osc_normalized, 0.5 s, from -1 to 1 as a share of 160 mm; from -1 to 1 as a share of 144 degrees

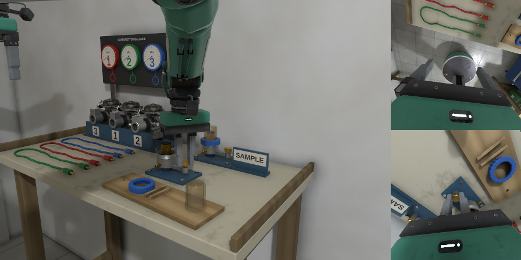R 723 -220 48, 0 0 -100, -81 59 0, 18. L 511 156 253, -1 -1 -100, 0 -100 1, 110. Camera 139 -613 296, 82 51 -24, 53 -85 0

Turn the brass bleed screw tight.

[0.003, -0.002, 0.005, 0.000, 0.000, -0.010, 0.40, 0.000, 0.002, 0.000, 0.000, 0.000, 0.000, -1.00]
